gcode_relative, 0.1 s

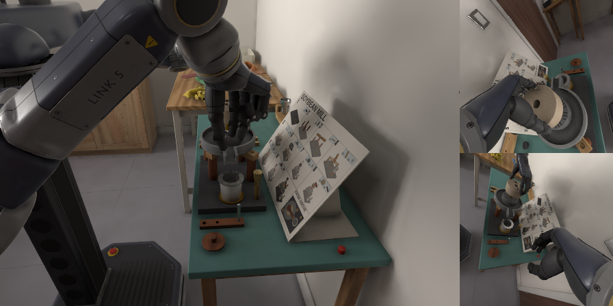R 442 -327 1099, 0 0 -100, 55 83 0, 30, tips 14 25 124, 24 69 125, 7 70 125, -10 40 66, -21 39 59. L 462 75 1001, -1 -4 -100, -52 85 -3, 95, tips 15 8 124, 21 -103 125, 4 -100 126, -13 -96 123, -28 -98 106. Base. Camera 414 -720 1301, 6 86 -51, 100 -7 -1

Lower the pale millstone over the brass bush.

T1 G91 G1 X0.0 Y0.0 Z0.0 A0.0 B0.0 C0.0 S29.6
T2 G91 G1 X-0.2 Y-0.2 Z-1.5 A0.0 B0.0 C0.0 S79.5
